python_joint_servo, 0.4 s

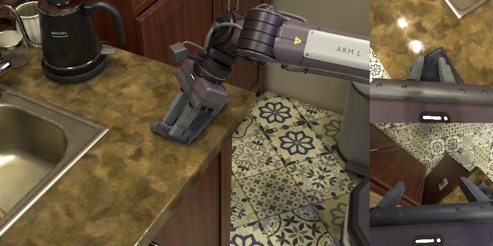R joints -28 146 35 88 -84 48 122, 496 -310 1047, 0 0 -100, 0 100 0, 110. L joints 69 -3 -50 42 -46 -61 -88, 747 -9 822, 59 6 -81, 11 -99 0, 29. Torso joints 593. Camera 872 718 1490, -15 -73 -67, -97 24 -5
right.servo_j([-0.480, 2.553, 0.618, 1.537, -1.462, 0.832, 2.133])
right.gripper.move(0.110)
left.servo_j([1.201, -0.061, -0.875, 0.728, -0.796, -1.067, -1.533])
left.gripper.move(0.029)
torso.move(0.593)

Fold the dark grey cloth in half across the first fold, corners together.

right.servo_j([-0.483, 2.557, 0.617, 1.532, -1.462, 0.834, 2.130])
left.servo_j([1.232, 0.009, -0.950, 0.664, -0.692, -0.927, -1.623])
